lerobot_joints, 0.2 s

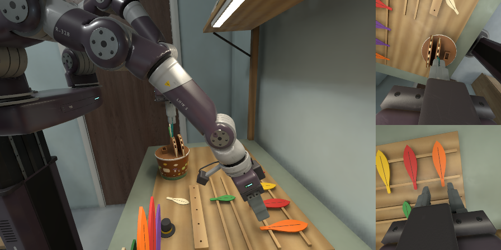R joints 8 67 36 36 7 17 -17, 641 -267 77, 40 -2 -92, 2 -100 4, 40. L joints -27 24 40 79 0 37 -52, 433 2 244, 0 -1 -100, -98 -21 0, 2. Torso joints 873. Base. Camera 474 -621 413, 2 96 -30, 100 -5 -6
{"right_j1.pos": 8.4, "right_j2.pos": 67.2, "right_j3.pos": 36.4, "right_j4.pos": 36.0, "right_j5.pos": 7.0, "right_j6.pos": 16.8, "right_j7.pos": -16.6, "right_grip.pos": 42, "left_j1.pos": -26.7, "left_j2.pos": 23.7, "left_j3.pos": 39.8, "left_j4.pos": 79.0, "left_j5.pos": 0.4, "left_j6.pos": 37.2, "left_j7.pos": -51.7, "left_grip.pos": 2, "t1.pos": 873.3, "forward.pos": 0.0, "left.pos": 0.0, "turn_left.pos": 0.0}

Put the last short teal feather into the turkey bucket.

{"right_j1.pos": 9.9, "right_j2.pos": 80.1, "right_j3.pos": 24.5, "right_j4.pos": 27.9, "right_j5.pos": 6.5, "right_j6.pos": 29.7, "right_j7.pos": -15.5, "right_grip.pos": 42, "left_j1.pos": -26.6, "left_j2.pos": 23.6, "left_j3.pos": 39.8, "left_j4.pos": 79.1, "left_j5.pos": 0.5, "left_j6.pos": 37.3, "left_j7.pos": -51.8, "left_grip.pos": 0, "t1.pos": 873.2, "forward.pos": 0.0, "left.pos": 0.2, "turn_left.pos": 0.0}
